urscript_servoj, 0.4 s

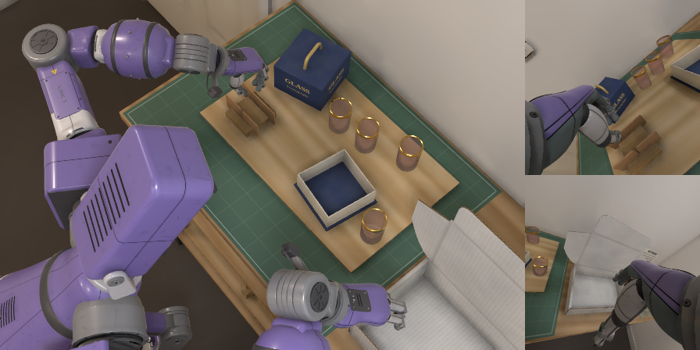R joints 146 47 -76 114 -97 97 -114, 491 -139 300, 0 0 -100, 100 0 0, 96, tips 15 -12 123, 21 106 124, 4 106 125, -13 107 122. L joints 119 111 -81 130 66 -64 47, 390 460 126, 6 4 -100, -92 -37 -7, 18, tips 15 -30 124, 23 -63 125, 6 -64 125, -10 -40 66. Torso joints 338. Base. Camera 316 -478 1463, 4 47 -88, 99 -15 -3
servoj([2.5542, 0.8255, -1.3336, 1.9976, -1.6862, 1.6946, -1.9954]) # right
rq_move(0) # right
set_thumb([0.015, -0.012, 0.123]) # right
set_index([0.021, 0.106, 0.124]) # right
set_middle([0.004, 0.106, 0.125]) # right
set_ring([-0.013, 0.107, 0.122]) # right
servoj([2.0755, 1.9424, -1.4054, 2.2690, 1.1507, -1.1208, 0.8142]) # left
rq_move(208) # left
set_thumb([0.015, -0.030, 0.124]) # left
set_index([0.023, -0.063, 0.125]) # left
set_middle([0.006, -0.064, 0.125]) # left
set_ring([-0.010, -0.040, 0.066]) # left
set_torso([0.338])
set_base([0.000, 0.000, 0.0000])

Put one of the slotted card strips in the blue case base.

servoj([2.0283, 1.9868, -1.4928, 2.4113, 0.9368, -1.1645, 1.1519]) # left
set_thumb([0.015, -0.031, 0.124]) # left
set_ring([-0.010, -0.040, 0.067]) # left
